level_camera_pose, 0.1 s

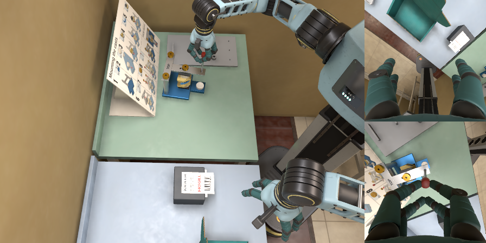R 89 902 754, 1 100 -2, 88 -2 -48, 11, tips 19 -13 130, 19 14 130, -19 5 128, -19 -5 127. L 227 754 164, 0 100 0, -63 0 78, 112, tips 19 66 131, 19 -66 131, -19 -66 131, -19 66 131. Camera 1139, 2 88 47, 100 -2 0
R522725438501600498588498452011t500500500i500500500m500500500r500500500 L557688291500600500437500578112t500500500i500500500m500500500r500500500

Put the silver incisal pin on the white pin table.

R522729438501600498588498452000t500515493i500474487m500485491r500515491
